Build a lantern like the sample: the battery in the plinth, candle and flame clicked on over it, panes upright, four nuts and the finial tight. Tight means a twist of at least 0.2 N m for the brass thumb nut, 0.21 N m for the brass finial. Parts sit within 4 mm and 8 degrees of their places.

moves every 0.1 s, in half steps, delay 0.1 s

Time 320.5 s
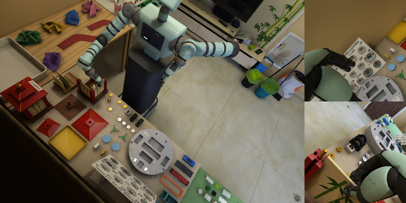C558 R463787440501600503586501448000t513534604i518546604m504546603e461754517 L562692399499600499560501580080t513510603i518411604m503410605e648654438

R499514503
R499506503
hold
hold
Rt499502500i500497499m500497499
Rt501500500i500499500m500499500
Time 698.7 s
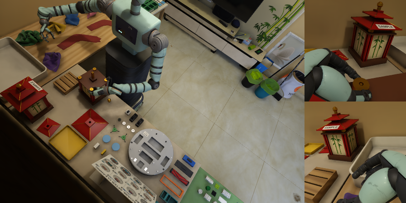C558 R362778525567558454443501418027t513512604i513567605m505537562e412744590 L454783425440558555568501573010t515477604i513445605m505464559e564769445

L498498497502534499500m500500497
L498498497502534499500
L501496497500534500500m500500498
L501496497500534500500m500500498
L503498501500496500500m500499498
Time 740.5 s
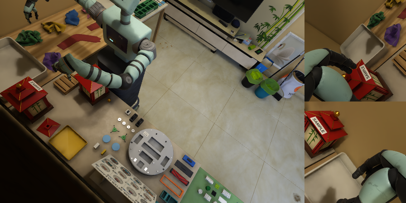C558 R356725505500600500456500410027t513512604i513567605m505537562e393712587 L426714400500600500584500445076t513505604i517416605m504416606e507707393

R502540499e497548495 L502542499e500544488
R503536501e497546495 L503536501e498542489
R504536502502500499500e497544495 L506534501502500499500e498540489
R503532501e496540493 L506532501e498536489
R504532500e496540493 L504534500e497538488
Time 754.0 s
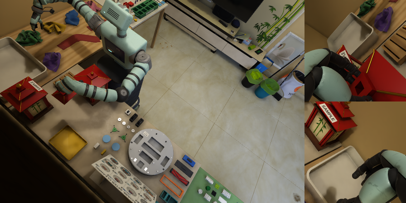C558 R357743507500600500456500410027t513512604i513567605m505537562e395727589 L419752398501600500582499442031t513485603i518441606m501441608e505731389

hold
B496502500
B485507500
B471513500
B460518501
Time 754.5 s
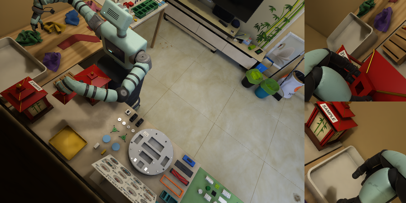C558 R359744508501600501456501410027t513512604i513567605m505537562e402727593 L422753399502600500582498442031t513485603i518441606m501441608e512731393

B456520501
B459519501
B467515501
B481509500
hold
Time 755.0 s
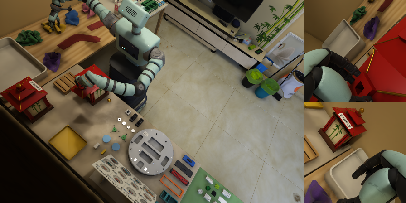C558 R383742520499600500456500410027t513512604i513567605m505537562e420726602 L446751411500600499582499443031t513485603i518441606m501441608e530731403

hold
hold
hold
hold
R513492506
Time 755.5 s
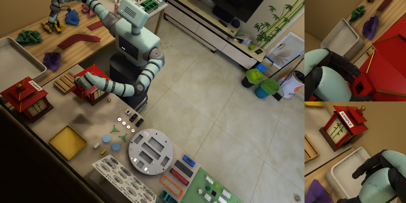C558 R381744519500600500456500410027t513512604i513567605m505537562e420727602 L443752410502600500582499443031t513485603i518441606m501441608e530731403

hold
hold
hold
hold
L510476520499502503500
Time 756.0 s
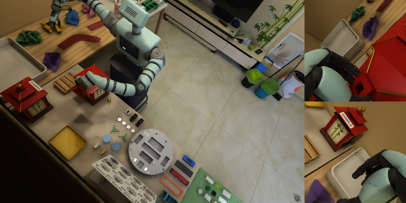C558 R381743519500600500456500410027t513512604i513567605m505537562e420727602 L444752410501600500582499442031t513485603i518441606m501441608e530730403

L515458542500504504500
L520464568499506506500
L523478592500508507500
L525490605501510509500
L526500604501510509500
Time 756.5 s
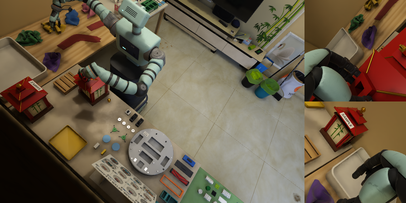C558 R382743520500600500456500410027t513512604i513567605m505537562e420727602 L447745425497600499579502439031t513485603i518441606m501441608e533729401

L524512589500508507500
L519520571500506504500
L514526548502504503500
L508528528502504503500
L505518511
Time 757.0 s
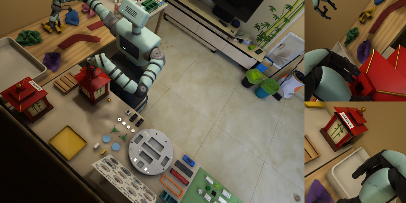C558 R382743520500600500456500410027t513512604i513567605m505537562e420727602 L452751448490599499574507434031t513485603i518441606m501441608e534735401

hold
hold
hold
L502510503
L503520505502500499500
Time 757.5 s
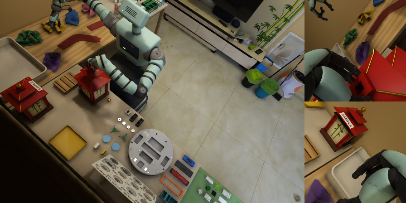C558 R382743519500600500456500410027t513512604i513567605m505537562e420727602 L452754449489599499574507433031t513485603i518441606m501441608e534736401

L504512502
L503502501
hold
hold
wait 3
L502502499
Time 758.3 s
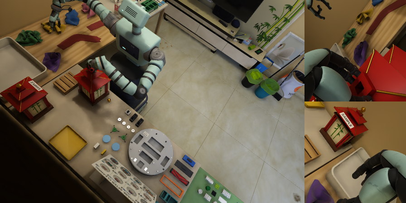C558 R382743519500600500456500410027t513512604i513567605m505537562e420727602 L452756449490599500574508433031t513485603i518441606m501441608e534738401

L502506499
L503508501
L504508502
L503508501
L503508501
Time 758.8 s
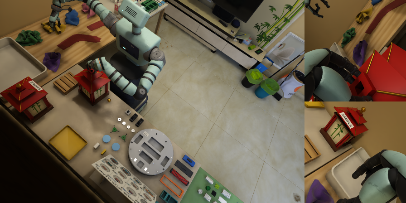C558 R382743519500600500456500410027t513512604i513567605m505537562e420727602 L452759449490599500574508433031t513485603i518441606m501441608e534740401

L504508500
L504508500
L503508501
L503508501
L503506501
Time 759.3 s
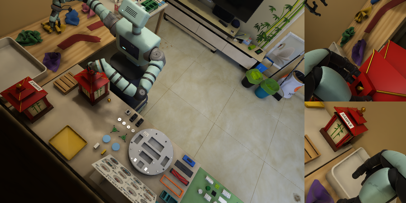C558 R382743519500600500456500410027t513512604i513567605m505537562e420727602 L452762449490599500574508433031t513485603i518441606m501441608e535742402

L504506502
L504508502
hold
L503496501
hold
hold
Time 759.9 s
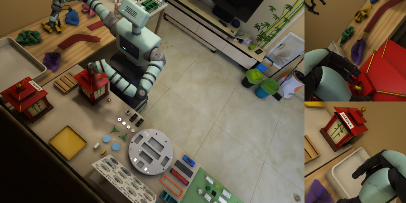C558 R382743519500600500456500410027t513512604i513567605m505537562e420727602 L452763449490599500574508433031t513485603i518441606m501441608e535743402

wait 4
L504498500t500492499i500503499m500503499
Lt500501500i500499500m500499500
hold
Lt500502500i500499500m500499500
Lt500502500i500498500m500498500
Lt500503500i500496500m500496500
Lt500508500i500490499m501490498
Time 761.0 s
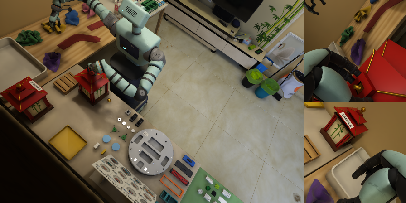C558 R382743519500600500456500410027t513512604i513567605m505537562e420727602 L452764449490599500574508433036t513488604i518439606m501439608e535743402

Lt500513501i500487499m502485497
Li500489499
Lt500505501m501494499
Lt500499500
Lt500497500m501500500
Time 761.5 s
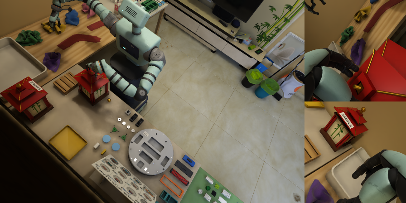C558 R382743519500600500456500410027t513512604i513567605m505537562e420727602 L452764449490599500574508433063t512500605i518424605m503424605e535743402

L503484501t500497500
L503464501
L511452495
L525448487499500498500
L548454472500500496500
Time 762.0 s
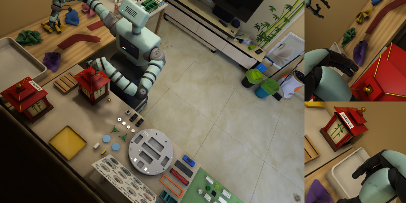C558 R382743519500600500456500410027t513512604i513567605m505537562e420727602 L454755447490600500574507433060t513497605i518424605m504424605e536736400

L574470455500500493500
L588486444500500493500
L594498440502500492500
L593514441501500490500
L588532444499500491500
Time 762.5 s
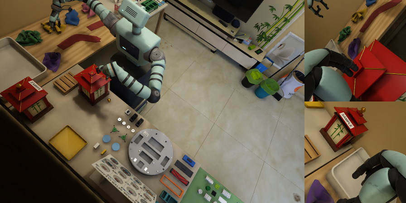C558 R382743519500600500456500410027t513512604i513567605m505537562e420727602 L477753433497600500575502433060t512497605i518424605m504424605e560733395

L574548453
L560560464
L547560473501502497500e551540510
L536550479
L523532488
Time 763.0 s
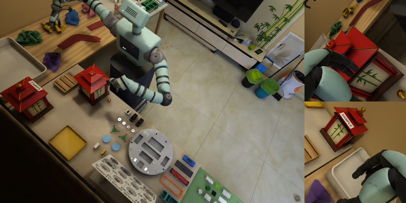C558 R382743519500600500456500410027t513512604i513567605m505537562e420727602 L492768423499600500574501433060t512497605i518424605m504424605e578742397

L511512495
hold
hold
hold
hold
hold
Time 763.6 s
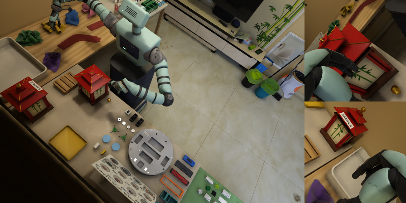C558 R382743519500600500456500410027t513512604i513567605m505537562e420727602 L493769422499600500574500433060t513497605i518424605m504424605e580743398

Lt500502500i500498501m500499500
Lt500506500i500493500m500496500
Lt500510499i501490500m501491500
Lt500511499i502491499m502488500
Li501494499
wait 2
